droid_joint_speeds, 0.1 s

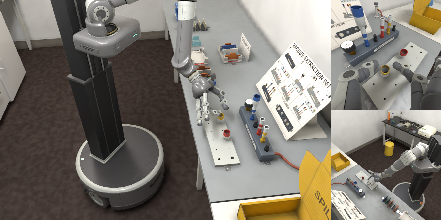R joints -48 66 -31 123 33 -53 138, 652 64 97, 81 -14 -57, -15 -99 2, 38, tips 0 -32 176, 30 124 157, 0 29 178, -30 123 158. Torso joints 910. Base. Camera 1005 -917 1006, -42 62 -67, 84 54 -3

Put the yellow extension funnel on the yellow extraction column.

[0.02, 0.02, 0.01, -0.01, 0.00, -0.01, 0.01, 0.75, 0.000, 0.000, 0.000, 0.000, 0.000, 0.000, 0.000, 0.000, 0.000, 0.000, -0.015, 0.006, 0.001, 0.000, 0.000, 0.00]
